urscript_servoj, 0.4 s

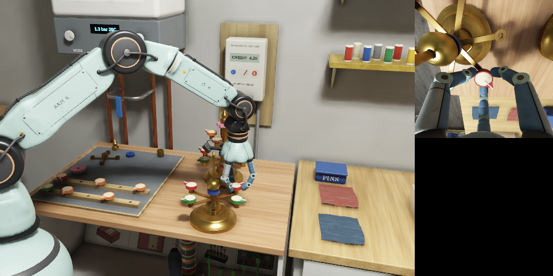R joints 54 43 76 9 56 -31, 340 -486 99, 0 0 -100, 89 -46 -1, 30, tips 0 -23 146, 20 11 146, -21 12 146. Torso joints 252. Base. Camera -695 -660 676, 90 23 -38, 25 -97 0
servoj([0.9345, 0.7556, 1.3228, 0.1512, 0.9805, -0.5359])
rq_move(201)
set_thumb([0.000, -0.023, 0.146])
set_index([0.020, 0.011, 0.146])
set_middle([-0.021, 0.012, 0.146])
set_torso([0.252])
set_base([0.000, 0.000, 0.0000])

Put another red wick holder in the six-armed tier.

rq_move(183)
set_thumb([0.000, -0.028, 0.146])
set_index([0.024, 0.013, 0.146])
set_middle([-0.025, 0.014, 0.146])
